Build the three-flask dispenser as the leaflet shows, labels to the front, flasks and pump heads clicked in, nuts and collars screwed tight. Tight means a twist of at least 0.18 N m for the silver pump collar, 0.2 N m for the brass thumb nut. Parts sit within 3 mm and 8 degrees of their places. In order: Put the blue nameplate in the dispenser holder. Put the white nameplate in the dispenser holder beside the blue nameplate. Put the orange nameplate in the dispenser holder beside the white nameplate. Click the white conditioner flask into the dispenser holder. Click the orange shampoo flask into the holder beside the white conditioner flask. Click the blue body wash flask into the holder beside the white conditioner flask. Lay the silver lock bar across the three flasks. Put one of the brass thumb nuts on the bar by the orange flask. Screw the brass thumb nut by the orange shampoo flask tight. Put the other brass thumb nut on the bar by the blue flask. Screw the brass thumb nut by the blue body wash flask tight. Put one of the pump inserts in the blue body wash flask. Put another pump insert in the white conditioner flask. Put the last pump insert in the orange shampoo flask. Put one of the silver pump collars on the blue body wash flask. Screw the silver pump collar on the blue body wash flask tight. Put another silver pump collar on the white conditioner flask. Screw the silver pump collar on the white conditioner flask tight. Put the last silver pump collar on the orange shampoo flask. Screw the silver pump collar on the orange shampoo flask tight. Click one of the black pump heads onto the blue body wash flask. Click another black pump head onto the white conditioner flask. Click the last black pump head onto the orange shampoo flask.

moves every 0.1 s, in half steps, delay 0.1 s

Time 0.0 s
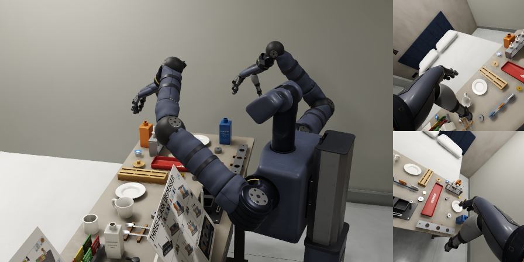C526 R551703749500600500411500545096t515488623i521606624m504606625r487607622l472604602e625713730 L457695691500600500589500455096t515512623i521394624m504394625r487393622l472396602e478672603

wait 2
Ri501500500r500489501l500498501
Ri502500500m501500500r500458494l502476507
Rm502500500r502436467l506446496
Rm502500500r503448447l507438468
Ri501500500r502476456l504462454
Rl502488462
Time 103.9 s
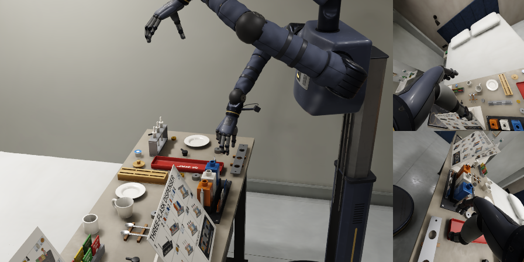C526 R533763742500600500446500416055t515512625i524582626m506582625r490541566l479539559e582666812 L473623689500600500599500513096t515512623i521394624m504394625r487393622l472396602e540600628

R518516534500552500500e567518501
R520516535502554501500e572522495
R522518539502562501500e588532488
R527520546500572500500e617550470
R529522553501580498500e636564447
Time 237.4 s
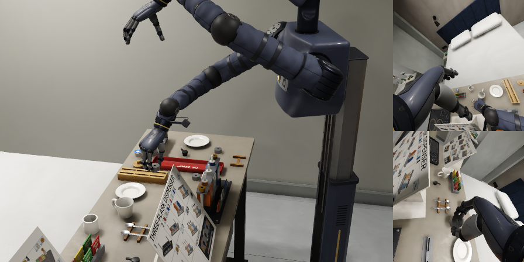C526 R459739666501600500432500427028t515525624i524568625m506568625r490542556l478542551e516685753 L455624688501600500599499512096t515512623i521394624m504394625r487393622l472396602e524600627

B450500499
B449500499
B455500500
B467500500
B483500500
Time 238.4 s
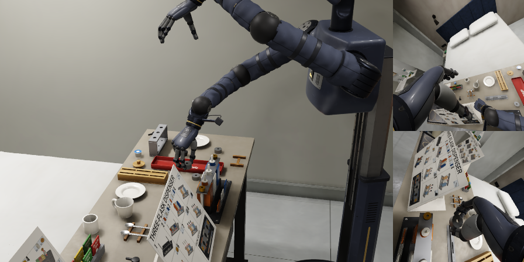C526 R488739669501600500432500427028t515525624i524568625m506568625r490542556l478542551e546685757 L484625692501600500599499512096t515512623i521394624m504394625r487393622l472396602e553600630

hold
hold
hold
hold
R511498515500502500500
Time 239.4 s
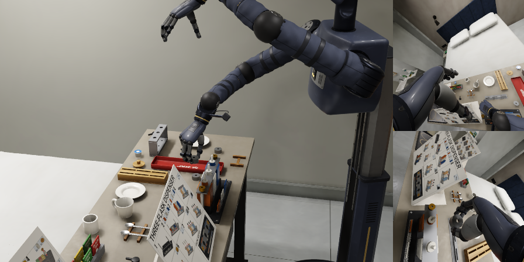C526 R496738680500600500427500432028t515525624i524568625m506568625r490542556l478542551e551686768 L486623692500600500599500512096t515512623i521394624m504394625r487393622l472396602e553600630

R553498592500518500500
R551500588501516498500
R543508576501514498500
R535518561501512498500
R520528535e525494526
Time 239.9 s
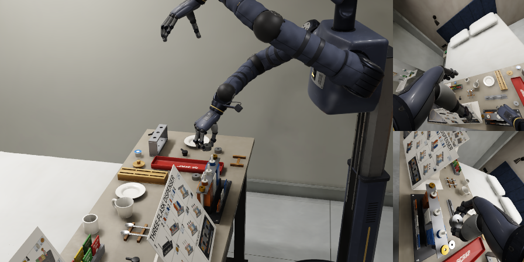C526 R509738704500600500417500444028t515525624i524568625m506568625r490542556l478542551e566684789 L486623692500600500599500512096t515512623i521394624m504394625r487393622l472396602e553600630

R507530514500502500500e509500508
R502520501
hold
hold
hold
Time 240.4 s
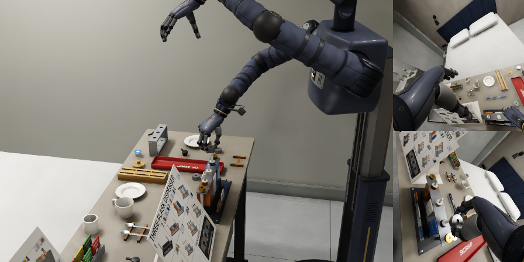C526 R511744708500600500415500447028t515525624i524568625m506568625r490542556l478542551e570684793 L486624692500600500599500512096t515512623i521394624m504394625r487393622l472396602e553600630

hold
hold
R503504490500500497500
R507508482
R504512485
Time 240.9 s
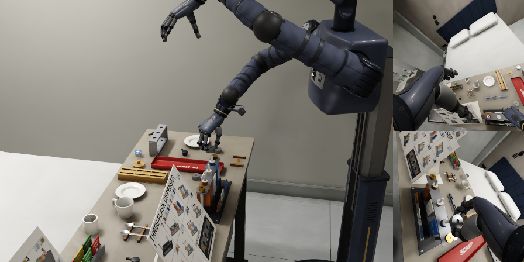C526 R512744708501600500415500447028t515525624i524568625m506568625r490542556l478542551e569684792 L486624692500600500599500512096t515512623i521394624m504394625r487393622l472396602e553600630

R502514494
R501518498
R502522501
R502524501
R500524500
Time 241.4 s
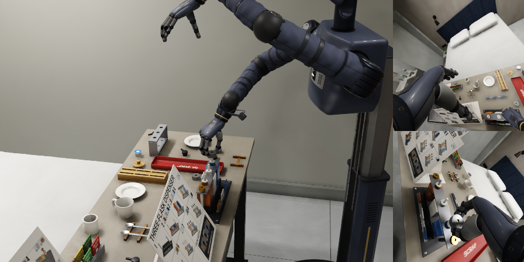C526 R512748706501600500415501447028t515525624i524568625m506568625r490542556l478542551e570687790 L486624692500600500599500512096t515512623i521394624m504394625r487393622l472396602e553600630

R500522500
R501520498
R501520498
R500520500
R500512500
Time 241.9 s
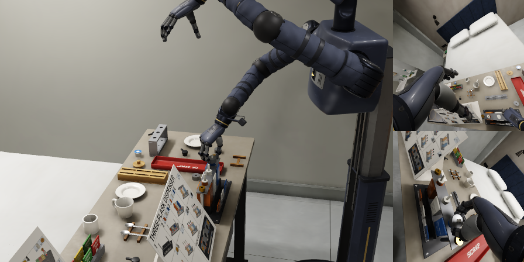C526 R513754706501600500415501447028t515525624i524568625m506568625r490542556l478542551e571689789 L486624692500600500599500512096t515512623i521394624m504394625r487393622l472396602e553600630

Rt500517495m501494498l500500499
R500504500
hold
R500504500500508500500
R500502500500544500500t501516496i498492498r500501500
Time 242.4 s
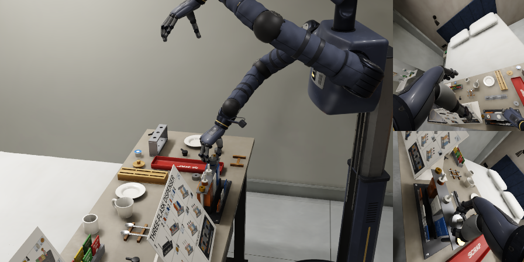C526 R513756706501600500415500447028t514525624i524568625m507568624r490542556l478542551e571690788 L486624692500600500599500512096t515512623i521394624m504394625r487393622l472396602e553600630

R500500500502582501500t501512497i498494498m500496499e523558451
R498498499502602501500t501504500i499498500m500498500r499500500
R497496500502600501500t501499500i500501500m500501500r500499500
R499496502502564501500t501498500i501502500m500502500
Rt501497500i500504500m500503500
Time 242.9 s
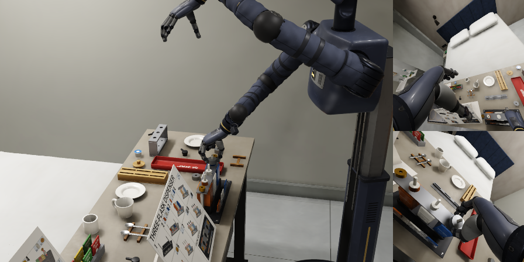C526 R512755706500600499401500513030t513523624i524568625m507569625r490543556l478542551e576704775 L486624692500600500599500512096t515512623i521394624m504394625r487393622l472396602e553600630

Rt501496500i500504500m500504500
Rt501496500i500505500m500504500r500499504l501498502
Rt501498500l501498505
Ri500502500m500502500r500499507l500499504
Rt501497500i500503500m500504500r500499505l500499506
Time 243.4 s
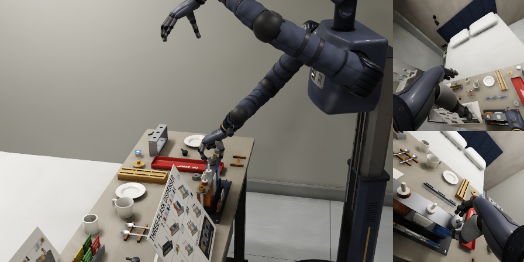C526 R512755706500600500403500522040t514518624i524574625m507574625r490541559l479540553e576705772 L486624692500600500599500512096t515512623i521394624m504394625r487393622l472396602e553600630

R494498500r500499505
R486498501r500500502l501500504
R477498491t500499500r500500502
R470500480e474498475
R463500482t501503500
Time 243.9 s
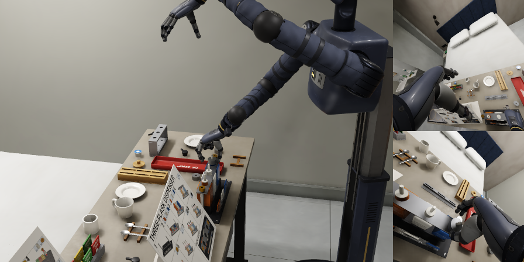C526 R510755705500600500403500522049t514513624i524577625m507578625r490540565l479539559e574705771 L486624692500600500599500512096t515512623i521394624m504394625r487393622l472396602e553600630

R460500495t501506500
R463500513t500509500
R469500531t498510500
R485500542t496509499
R505502546
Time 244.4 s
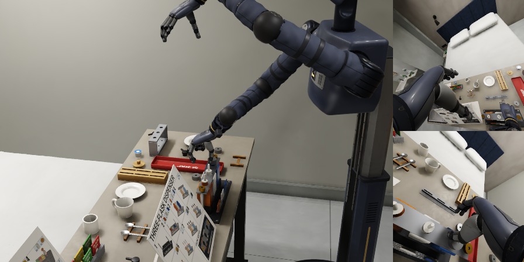C526 R502755704500600500403500522049t520513625i524577625m507578625r490540566l479539559e570704768 L486624691500600500599500512096t515512623i521394624m504394625r487393622l472396602e553600630

R524502536t492500499
R536502523t494496500
R541502504t495493501
R539502485t498491501
R526502469t500492501
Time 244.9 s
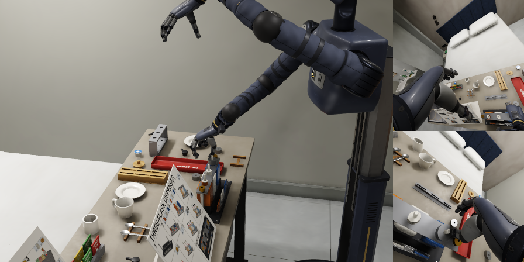C526 R506755712500600500403500523040t512522623i524577625m507578625r490540566l479539559e575703775 L486624692500600500599500512096t515512623i521394624m504394625r487393622l472396602e553600630

R511500462t503493501e489508475
R495500462t505495501
R480500465t507499501
R467500477t507502500
R460500495t507506500
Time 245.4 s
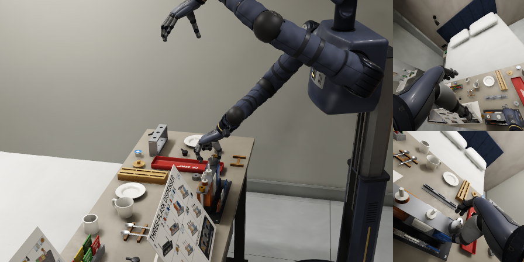C526 R508755704500600500402500522054t511509624i524577625m507578625r490540566l479539559e573705769 L486623692500600500599500512096t515512623i521394624m504394625r487393622l472396602e553600630

R461500515t503507500
R470500530t501509500
R486500541t497509500
R505500544t493507499
R523502538
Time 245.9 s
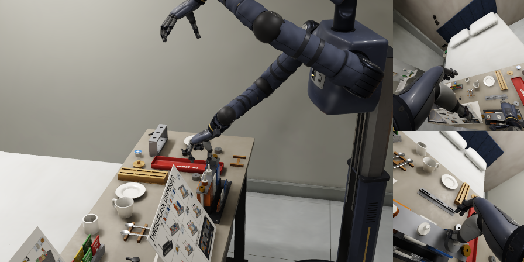C526 R500755707500600500403500523045t524517625i524577625m507578625r490540566l479539559e570704769 L486624691500600500599500512096t515512623i521394624m504394625r487393622l472396602e553600630

R536502525t491497500
R542502506t492493500
R540502487t495490501e510504503
R529502469t498490501
R514502459t502490501
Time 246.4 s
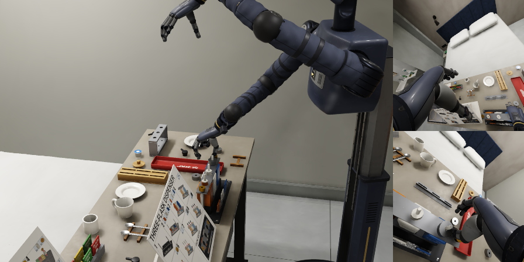C526 R508755712500600500403500523040t510522623i524577625m507578625r490540566l479539560e575703775 L486624692500600500599500512096t515512623i521394624m504394625r487393622l472396602e553600630

R496502458t504493501
R480500465t507497501
R467498480t507501501
R461500496t507506500
R463500513t504509500
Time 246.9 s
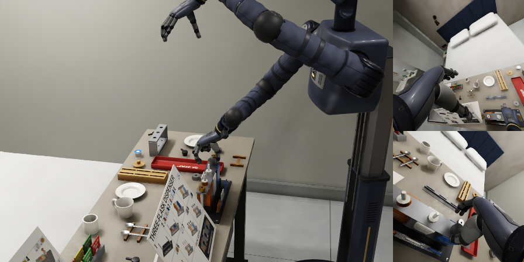C526 R506756703500600500402500522056t513507625i524577625m507578625r490540566l479539560e572705768 L486623692500600500599500512096t515512623i521394624m504394625r487393622l472396602e553600630

R470500530t501511500
R486500541t497510500
R505502544t493508499
R523504538e516490537
R536502525t491498500
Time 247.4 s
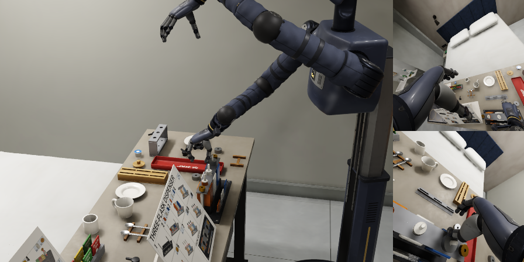C526 R500755709500600500403500523041t521521624i524577625m507578625r490540566l479539559e572704771 L486624691500600500599500512096t515512623i521394624m504394625r487393622l472396602e553600630

R542502506t493493501
R541502485t495490501
R533504467t499489501
R522502461t501490501
R520500470t505492501
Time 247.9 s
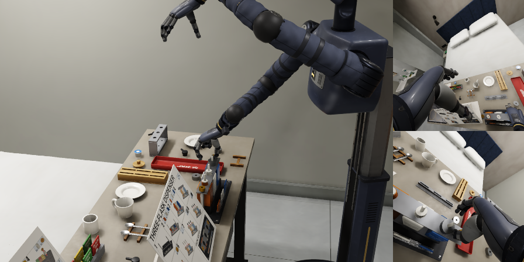C526 R509756710500600500403499523043t508519623i524577625m507578625r490540566l479539560e575704774 L486624692500600500599500512096t515512623i521394624m504394625r487393622l472396602e553600630

R517500486t506497501
Rt504501500
Rt502503500
Rt501504500
R500500500
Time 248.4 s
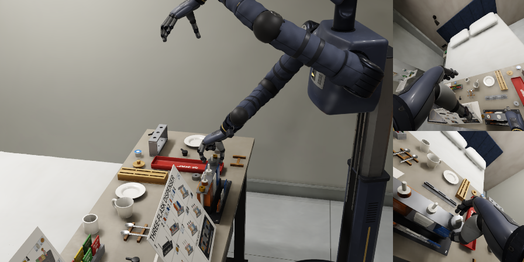C526 R512756706500600500403500522049t515513625i524577625m507578625r490540566l479539560e576706772 L486624692500600500599500512096t515512623i521394624m504394625r487393622l472396602e553600630

R500500500500494500500t500504500i499498500m499497500
R500504500500464500500t500505499i499497500
R500508500500430500500t500503500e490454562
R502504501500414500500t500510500i500490500m500491500
R502500501498416499500t500503500i500498500m500499500
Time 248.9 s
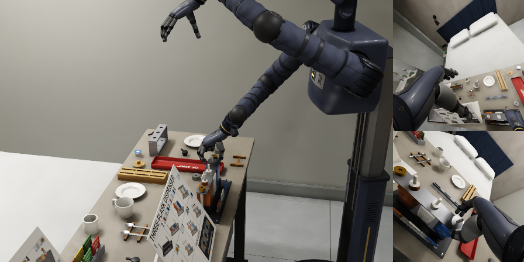C526 R512757706500600500400500496041t515519624i523575625m506575625r490540566l479539560e575701778 L486624691500600500599500512096t515512623i521394624m504394625r487393622l472396602e553600630

R500498500498448499500t501511498i500495499m500495499r500500498l500500498
R498498499499482502500t501517495i499493498m500494497r500500497
Rm500493498l501500497
Rt501517495i499492498m500494498r500500497
Rr500500497l501500498
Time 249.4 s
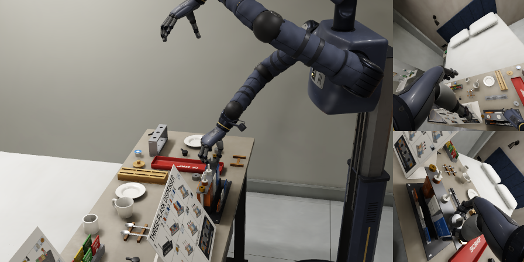C526 R512757706500600500410500457028t515525624i523570625m506569624r490540563l479540557e573693786 L486624692500600500599500512096t515512623i521394624m504394625r487393622l472396602e553600630

R498498499498504499500t502519495i499489498m500492498l500500498
R498498499498522499500r500500497l500500498
R498498499500542500500l500500498
R500500497502552501500
R498500499502554501500t506521495i499492498r500501498l500501498e508534460
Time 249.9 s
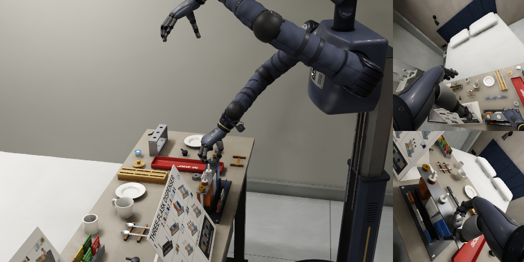C526 R513757706500600499404500472028t512525624i524568625m506568624r491540559l479540554e574697784 L486624692500600500599500512096t515512623i521394624m504394625r487393622l472396602e553600630

R499500502500556500500
R499500502501556498500t510521495r499501498l500501498
R498500499501556498500
R498500499502556501500t512520494i497491497r499501499l500501499
R499500502502556501500e497526445
